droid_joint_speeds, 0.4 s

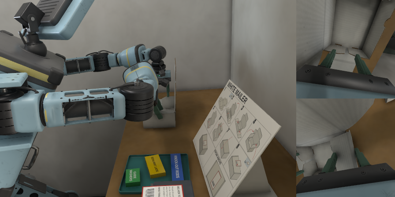R joints 117 7 -87 87 63 -85 104, 570 47 69, 38 6 -92, -36 -91 -21, 55. L joints 117 30 -78 69 81 -97 -74, 639 231 81, 1 1 -100, -93 37 -1, 60. Torso joints 320. Base. Camera 271 -930 497, 24 91 -33, 96 -28 -9

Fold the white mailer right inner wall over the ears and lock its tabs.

[0.08, -0.32, -0.29, -0.27, -0.18, -0.32, -0.03, 0.61, 0.00, 0.00, 0.00, 0.00, 0.00, 0.00, 0.00, 0.44, -0.001, 0.000, 0.000, 0.000]
